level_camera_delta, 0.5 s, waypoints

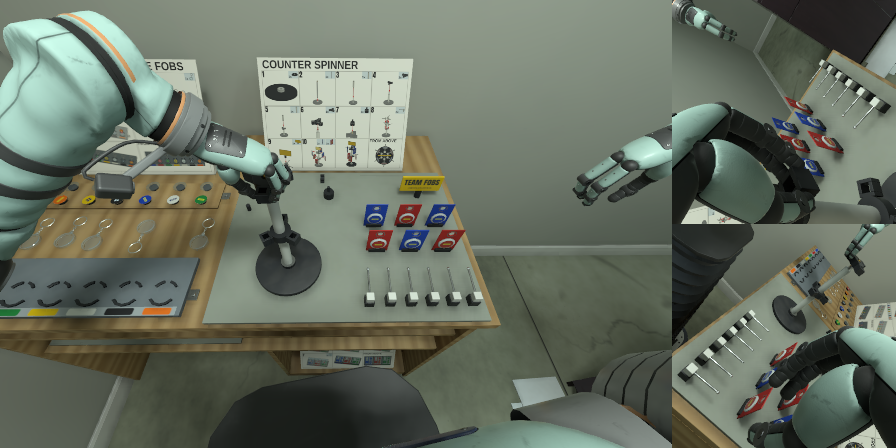R 401 280 272, 0 100 0, -100 0 -2, 30, tips 13 18 104, 20 61 105, 5 61 105. L -99 270 262, 2 97 24, -100 3 -4, 15, tips 12 -24 104, 20 -51 106, 6 -52 105. Base. Head -10 48. Camera 552, 1 79 61, 100 -1 0

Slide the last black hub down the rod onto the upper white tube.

R500500500500500500499t500499500i501499500m500500500 L500515500500500500485t502485495i499509497m499508497 B500500500
